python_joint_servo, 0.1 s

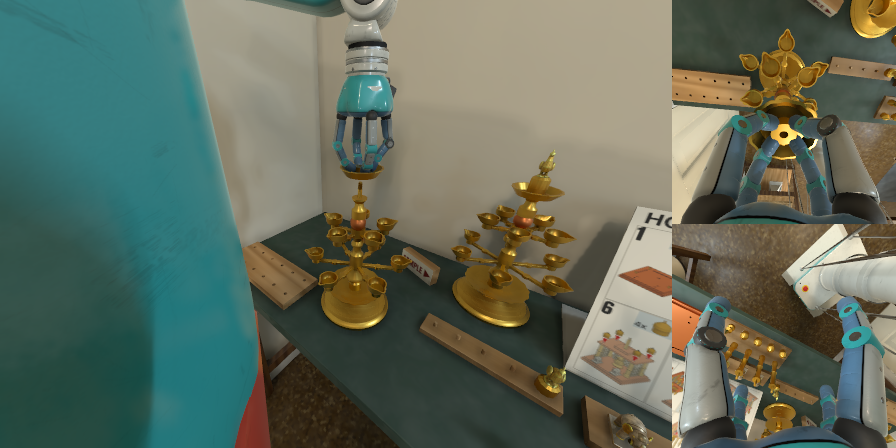R joints 64 47 -69 137 76 -94 6, 276 -150 251, 0 0 -100, -8 100 0, 126, tips 0 -73 123, 72 0 123, 0 72 123, -72 0 123. L joints 78 96 -81 125 99 -76 -155, 350 388 324, 0 -1 -100, 94 -33 1, 19, tips 0 16 123, 16 0 122, 0 -16 122, -16 0 123. Torso joints 554. Base. Head 60 28. Camera 122 79 416, 44 76 -47, 87 -50 0
right.servo_j([1.123, 0.818, -1.208, 2.393, 1.322, -1.645, 0.102])
right.gripper.move(0.126)
right.move_thumb(0.000, -0.073, 0.123)
right.move_index(0.072, 0.000, 0.123)
right.move_middle(0.000, 0.072, 0.123)
right.move_ring(-0.072, 0.000, 0.123)
left.servo_j([1.356, 1.671, -1.411, 2.187, 1.720, -1.325, -2.697])
left.gripper.move(0.019)
left.move_thumb(0.000, 0.016, 0.123)
left.move_index(0.016, 0.000, 0.122)
left.move_middle(0.000, -0.016, 0.122)
left.move_ring(-0.016, 0.000, 0.123)
torso.move(0.554)
base.move(0.000, 0.000, 0.000)
head.move(1.048, 0.492)

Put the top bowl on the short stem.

left.servo_j([1.334, 1.661, -1.421, 2.183, 1.704, -1.303, -2.671])
left.gripper.move(0.004)
left.move_thumb(0.000, 0.004, 0.116)
left.move_index(-0.001, 0.000, 0.113)
left.move_middle(0.000, 0.001, 0.113)
left.move_ring(0.004, 0.000, 0.112)
